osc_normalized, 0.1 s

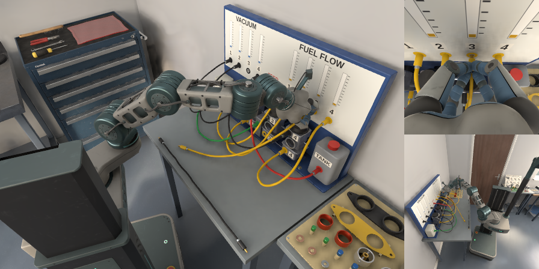R -15 -755 220, 24 -70 -67, -82 21 -53, 4, tips 0 -8 159, 11 0 160, 0 16 157, -16 0 157. Base. Camera -591 -283 800, 70 -14 -70, -26 -96 -7

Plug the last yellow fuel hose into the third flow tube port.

[0.000, 0.000, 0.000, 0.000, 0.000, 0.000, 1.00, 0.000, 0.000, 0.000, 0.000, 0.000, 0.000, 0.000, 0.000, 0.000, 0.000, 0.000, 0.000, 0.000, 0.000, 0.000]
